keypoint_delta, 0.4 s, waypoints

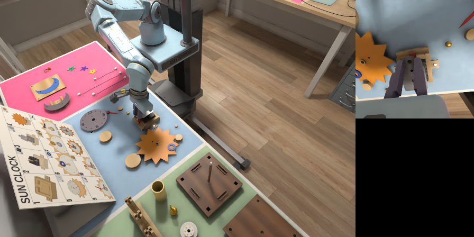R -213 656 554, -26 94 -21, -64 0 77, 19. Base. Camera 1525, -5 79 62, 100 6 0

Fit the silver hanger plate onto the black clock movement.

R499507499496501508504500497
